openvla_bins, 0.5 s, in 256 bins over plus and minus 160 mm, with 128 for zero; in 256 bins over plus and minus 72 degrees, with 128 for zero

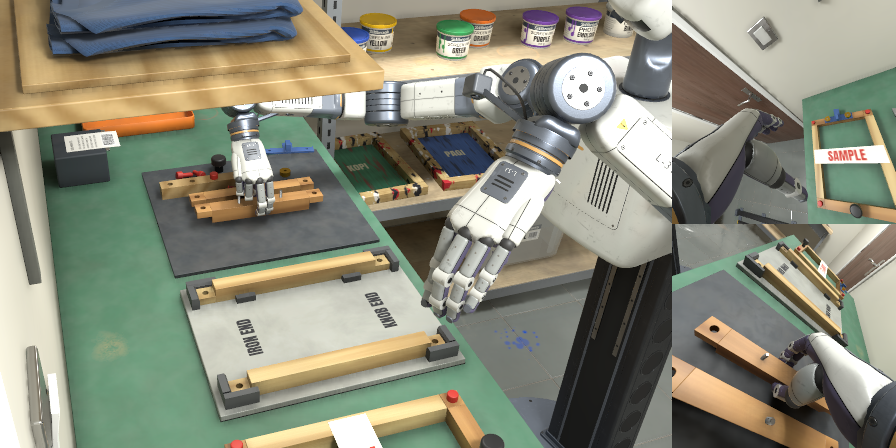R -159 -42 1646, -5 83 56, 34 54 -77, 25, tips 15 28 124, 24 67 125, 6 67 125, -10 41 58, -21 41 53. L 143 57 848, -5 83 56, 72 -36 60, 96, tips 15 12 123, 21 -106 124, 4 -106 125, -13 -107 122, -28 -104 102. Base. Camera 924, 5 -83 -56

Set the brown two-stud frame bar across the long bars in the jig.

123 142 49 126 158 149 27 128 128 128 128 128 128 128 128 128 128 129 127 128 129 127 128 128 128 128 128 128 255 128 128 128 128 128 128 128 128 128 128 128 128 128 128 128 128 128 128
